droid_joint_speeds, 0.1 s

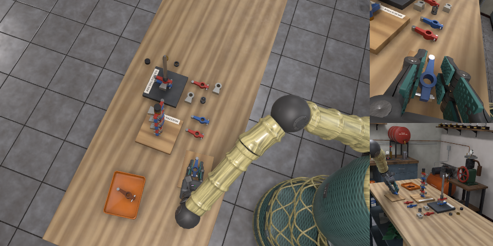R joints 125 -14 48 82 -69 -108 -28, 713 103 66, 14 -85 -50, -99 -16 0, 26. Torso joints 483. Camera 689 436 1364, 9 -36 -93, -94 -35 4

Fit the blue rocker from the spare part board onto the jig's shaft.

[0.35, 0.21, -0.10, 0.29, -0.31, 0.36, -0.50, 1.00, 0.001]
